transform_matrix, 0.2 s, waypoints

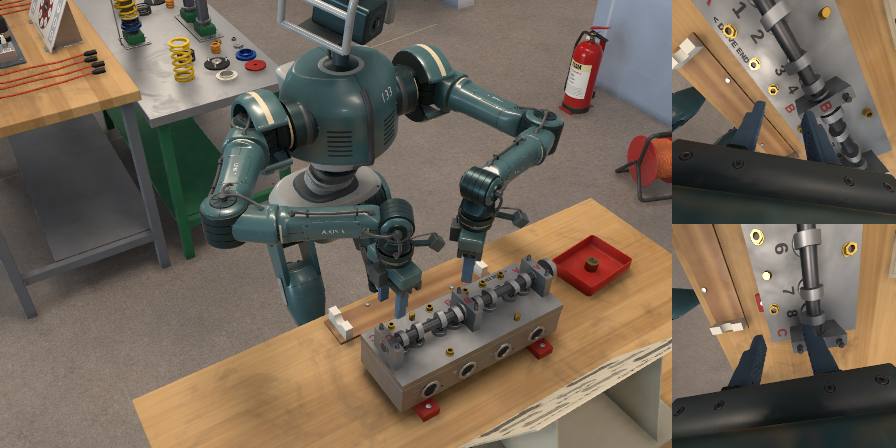R 477 -152 198, 0 0 -100, 100 4 0, 44. L 476 37 198, 0 0 -100, 68 -73 0, 43. Base. Camera 1218 -687 1162, -67 37 -64, 50 87 -2
right matrix: -0.044 0.999 -0.002 0.477 0.999 0.044 0.000 -0.152 0.000 -0.002 -1.000 0.198; gripper: 0.044
left matrix: 0.729 0.685 0.004 0.476 0.685 -0.729 0.005 0.037 0.006 -0.001 -1.000 0.198; gripper: 0.043
base: 0.000 0.000 0.000

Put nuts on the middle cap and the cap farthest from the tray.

right matrix: -0.062 0.998 -0.002 0.464 0.998 0.062 0.000 -0.142 0.000 -0.002 -1.000 0.178; gripper: 0.026
left matrix: 0.869 0.495 -0.002 0.464 0.495 -0.869 -0.001 0.048 -0.002 0.000 -1.000 0.177; gripper: 0.026
